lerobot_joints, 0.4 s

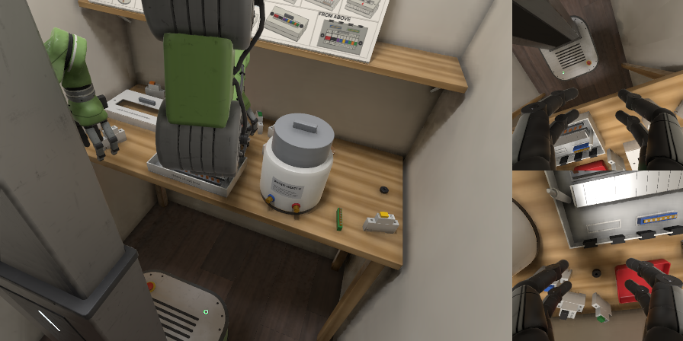R joints -19 -18 49 78 131 127 70, 465 -85 890, 14 -2 -99, 13 99 0, 83, tips 19 -50 147, 18 50 147, -18 50 147, -18 -50 147. L joints -3 -61 35 134 128 138 19, 194 191 918, 0 0 -100, 38 93 0, 57, tips 18 37 146, 18 -36 147, -18 -37 147, -18 37 146. Torso joints 773. Base. Camera -254 -377 1442, 70 20 -68, 35 -93 8
{"right_j1.pos": -18.6, "right_j2.pos": -17.5, "right_j3.pos": 48.7, "right_j4.pos": 78.0, "right_j5.pos": 131.1, "right_j6.pos": 127.0, "right_j7.pos": 70.1, "right_grip.pos": 66, "right_thumb_x.pos": 18.5, "right_thumb_y.pos": -49.6, "right_thumb_z.pos": 146.6, "right_index_x.pos": 18.4, "right_index_y.pos": 49.7, "right_index_z.pos": 146.7, "right_middle_x.pos": -18.4, "right_middle_y.pos": 50.4, "right_middle_z.pos": 146.8, "right_ring_x.pos": -18.4, "right_ring_y.pos": -49.6, "right_ring_z.pos": 146.9, "left_j1.pos": -3.2, "left_j2.pos": -60.7, "left_j3.pos": 34.7, "left_j4.pos": 134.0, "left_j5.pos": 127.5, "left_j6.pos": 138.1, "left_j7.pos": 18.5, "left_grip.pos": 45, "left_thumb_x.pos": 18.3, "left_thumb_y.pos": 37.0, "left_thumb_z.pos": 146.4, "left_index_x.pos": 18.4, "left_index_y.pos": -36.4, "left_index_z.pos": 146.7, "left_middle_x.pos": -18.4, "left_middle_y.pos": -36.6, "left_middle_z.pos": 146.7, "left_ring_x.pos": -18.4, "left_ring_y.pos": 36.5, "left_ring_z.pos": 146.2, "t1.pos": 772.6, "forward.pos": 0.0, "left.pos": 0.0, "turn_left.pos": 0.0}

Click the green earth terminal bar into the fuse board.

{"right_j1.pos": 0.4, "right_j2.pos": -13.3, "right_j3.pos": 48.0, "right_j4.pos": 79.7, "right_j5.pos": 141.7, "right_j6.pos": 123.5, "right_j7.pos": 64.6, "right_grip.pos": 66, "right_thumb_x.pos": 18.5, "right_thumb_y.pos": -49.6, "right_thumb_z.pos": 146.5, "right_index_x.pos": 18.4, "right_index_y.pos": 50.0, "right_index_z.pos": 146.7, "right_middle_x.pos": -18.4, "right_middle_y.pos": 49.8, "right_middle_z.pos": 146.7, "right_ring_x.pos": -18.4, "right_ring_y.pos": -50.0, "right_ring_z.pos": 146.9, "left_j1.pos": -3.3, "left_j2.pos": -60.7, "left_j3.pos": 34.7, "left_j4.pos": 134.0, "left_j5.pos": 127.5, "left_j6.pos": 138.1, "left_j7.pos": 18.7, "left_grip.pos": 46, "left_thumb_x.pos": 18.3, "left_thumb_y.pos": 37.2, "left_thumb_z.pos": 146.4, "left_index_x.pos": 18.4, "left_index_y.pos": -36.5, "left_index_z.pos": 146.7, "left_middle_x.pos": -18.4, "left_middle_y.pos": -36.6, "left_middle_z.pos": 146.6, "left_ring_x.pos": -18.4, "left_ring_y.pos": 36.9, "left_ring_z.pos": 146.2, "t1.pos": 772.6, "forward.pos": 0.0, "left.pos": 0.2, "turn_left.pos": 0.0}
